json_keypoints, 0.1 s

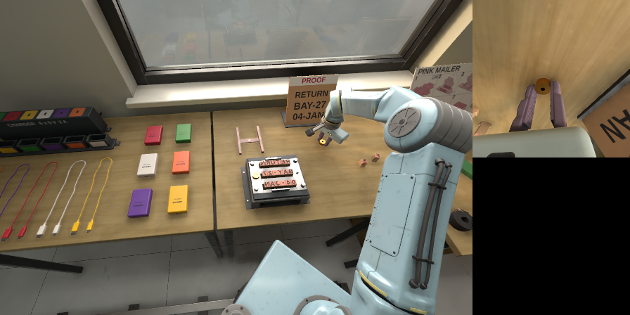R 623 275 14, 1 0 -100, 24 97 0, 23. Base. Camera -4 229 629, 45 35 -82, 62 -78 0
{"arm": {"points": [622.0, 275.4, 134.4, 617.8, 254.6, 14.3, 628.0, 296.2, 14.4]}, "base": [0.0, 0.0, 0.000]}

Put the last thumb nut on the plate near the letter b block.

{"arm": {"points": [620.9, 274.2, 134.3, 617.6, 256.8, 14.3, 626.2, 291.8, 14.3]}, "base": [-0.1, 0.1, 0.000]}
